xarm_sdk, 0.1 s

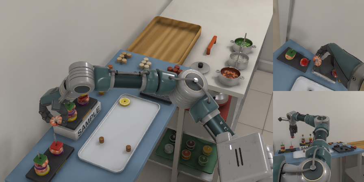R 679 -19 151, 1 0 -100, 99 15 1, 37, tips 14 19 124, 24 71 125, 6 71 125, -10 42 59, -22 41 53. Base. Camera 27 513 957, 42 -64 -65, -83 -55 0
arm.set_servo_cartesian([679.1, -18.7, 150.8, 179.4, 0.0, 98.8])
arm.set_gripper_position(326)
arm.move_thumb(14.4, 19.2, 124.3)
arm.move_index(24.1, 70.8, 125.5)
arm.move_middle(6.0, 71.2, 125.0)
arm.move_ring(-10.1, 41.6, 59.0)
arm.move_little(-21.9, 40.9, 53.4)
base.move(0.0, 0.0, 0.0)

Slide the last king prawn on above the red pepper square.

arm.set_servo_cartesian([677.8, -10.7, 144.3, 179.4, 0.0, 98.8])
arm.set_gripper_position(192)
arm.move_thumb(14.7, 24.7, 123.5)
arm.move_index(23.7, 67.6, 124.7)
arm.move_middle(6.0, 68.8, 124.3)
arm.move_ring(-10.2, 41.6, 59.0)
arm.move_little(-21.6, 40.9, 53.4)
